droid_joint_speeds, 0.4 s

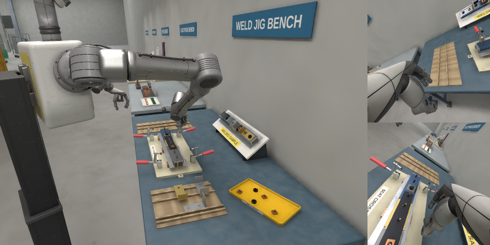R joints 79 38 -112 102 25 -29 76, 606 4 131, 1 -2 -100, 65 76 -1, 13, tips 16 30 122, 18 72 124, 7 47 80, -11 44 71. L joints -9 82 -20 122 35 -45 57, 493 500 186, 0 0 -100, -100 -8 0, 50, tips 13 -18 134, 26 -83 136, 7 -84 136, -11 -44 71. Torso joints 914. Base. Camera -137 -964 649, 58 73 -36, 77 -63 -3

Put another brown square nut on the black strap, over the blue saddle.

[-0.31, 0.48, 0.15, 0.21, -0.26, -0.23, 0.24, 0.88, 0.000, 0.000, 0.000, 0.000, 0.000, 0.000, 0.000, 0.000, 0.000, 0.000, 0.000, 0.000, 0.00, -0.01, 0.00, 0.00, 0.00, 0.00, 0.00, 0.52, 0.000, 0.000, 0.000, 0.000, 0.000, 0.000, 0.000, 0.000, 0.000, 0.000, 0.000, 0.000, 0.003, 0.000, 0.000, 0.000]
